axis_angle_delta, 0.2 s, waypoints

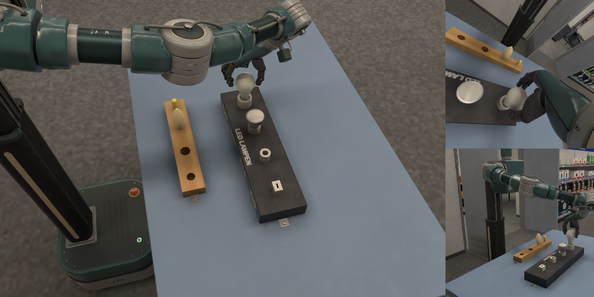R 563 -35 135, 0 2 -100, -96 28 1, 59, tips 15 10 124, 24 84 126, 7 84 125, -10 40 66, -21 39 59. Base. Camera 347 -770 874, 12 58 -81, 97 -23 -2

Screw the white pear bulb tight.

position: 0.1 -0.1 0.1; rotation: -0.06 -0.01 1.00 20.0; gripper: 5.9; thumb: 0.0 0.0 0.0; index: 0.0 0.0 0.0; ring: 0.0 0.0 0.0; little: 0.0 0.0 0.0
base: 0.0 0.0 0.0
